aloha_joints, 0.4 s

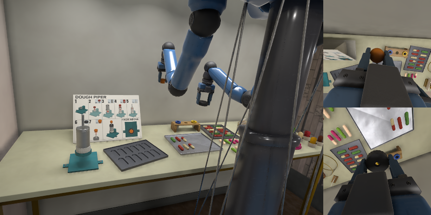R joints -35 25 96 -1 -116 -150, 510 67 1027, 7 4 -100, -8 100 3, 61. L joints 12 32 105 1 -115 0, 635 330 1132, 34 6 -94, 20 -98 1, 37. Torso joints 770. Base. Camera -692 390 1298, 96 -5 -26, -3 -100 9
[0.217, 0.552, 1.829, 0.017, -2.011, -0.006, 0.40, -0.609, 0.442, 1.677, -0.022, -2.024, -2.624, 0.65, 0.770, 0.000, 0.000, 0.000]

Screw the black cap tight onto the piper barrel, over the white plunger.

[0.216, 0.552, 1.830, 0.016, -2.012, -0.006, 0.00, -0.711, 0.604, 1.504, -0.011, -2.026, -2.821, 0.57, 0.770, 0.000, 0.000, 0.000]
